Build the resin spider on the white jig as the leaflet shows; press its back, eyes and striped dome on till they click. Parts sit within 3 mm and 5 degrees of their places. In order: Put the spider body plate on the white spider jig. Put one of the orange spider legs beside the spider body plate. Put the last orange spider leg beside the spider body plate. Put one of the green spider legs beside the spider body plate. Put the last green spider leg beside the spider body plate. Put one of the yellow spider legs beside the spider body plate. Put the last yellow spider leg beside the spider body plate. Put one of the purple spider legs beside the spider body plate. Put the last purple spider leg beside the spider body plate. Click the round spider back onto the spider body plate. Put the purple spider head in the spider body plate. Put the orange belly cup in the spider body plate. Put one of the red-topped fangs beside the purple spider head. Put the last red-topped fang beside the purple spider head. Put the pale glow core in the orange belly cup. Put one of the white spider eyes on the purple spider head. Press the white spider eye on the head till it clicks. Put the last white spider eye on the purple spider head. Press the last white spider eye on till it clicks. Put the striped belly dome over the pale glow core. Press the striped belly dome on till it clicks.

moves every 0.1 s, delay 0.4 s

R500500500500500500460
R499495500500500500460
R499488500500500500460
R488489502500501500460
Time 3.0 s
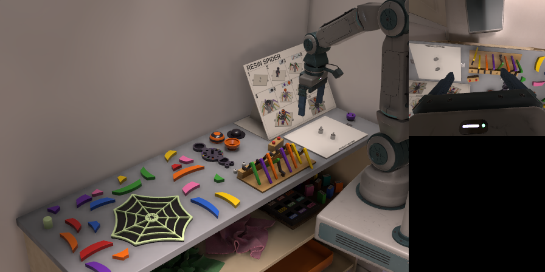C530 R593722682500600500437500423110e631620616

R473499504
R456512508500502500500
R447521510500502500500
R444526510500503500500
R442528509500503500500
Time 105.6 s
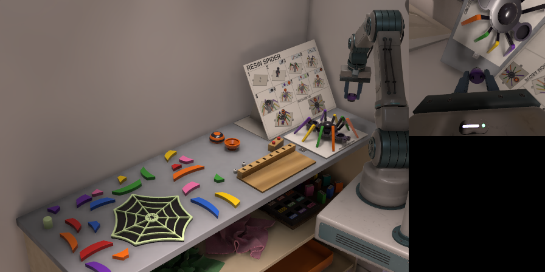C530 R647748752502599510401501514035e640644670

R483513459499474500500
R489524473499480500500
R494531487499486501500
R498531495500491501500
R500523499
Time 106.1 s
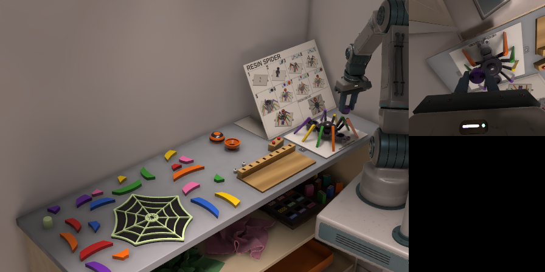C530 R636748726496600509411501455035e642632654

R500515500
R500509500500499500500
R500505500
hold
R500500500
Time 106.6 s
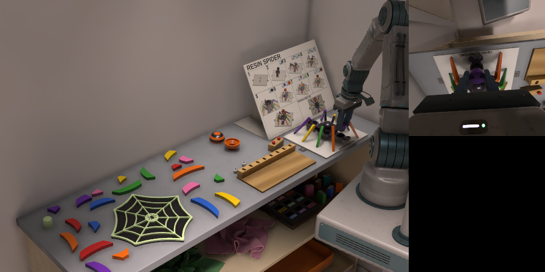C530 R632761718493600507424500435035e644635658

hold
hold
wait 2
R500501500500501499500
R500503501
R499505501
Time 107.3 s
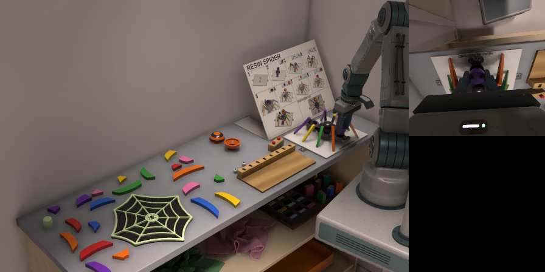C530 R632764718493600507425500434035e645636660

R499505500
R499505500
R500504500
R500504500
R500504500
R500504500
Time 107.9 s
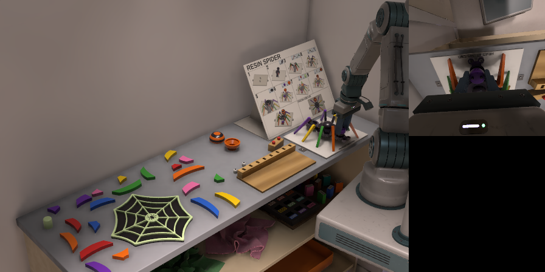C530 R632765718494600507424500435035e644637661

R500504500
R500503500
hold
hold
hold
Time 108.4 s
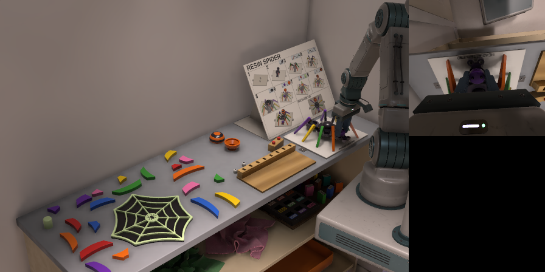C530 R632767718494600507424500435035e644638662

R500500500499500500510
R500500500499500500507
R500500500500500500500
hold
R500495500
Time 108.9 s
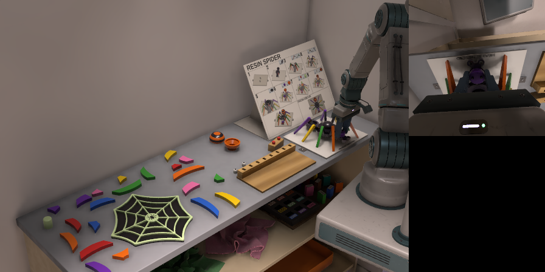C530 R632768718494600507424500435040e644638663

R500488500
R500476500500499500500
R499463499500498500500
R488458499500496499500
R469461497500494499500
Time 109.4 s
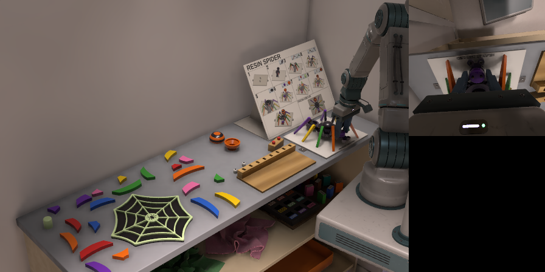C530 R632767718494600507424500435042e644638663

R450474496499492499500
R440488495499491499500
R436497495499491498500
R434500495499490498500
R434500494499489499500
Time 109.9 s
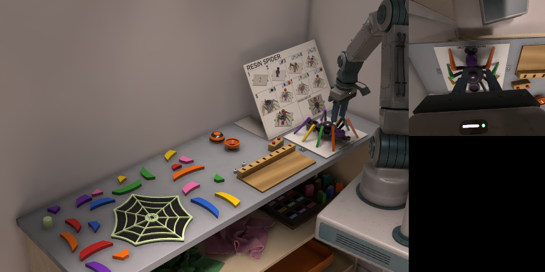C530 R624750718495600506428501430042e641631652

R435501494499488499500
R435500494499489499500e475512512
R434500495500489499500
R435500495500489499500
R435500494499489499500
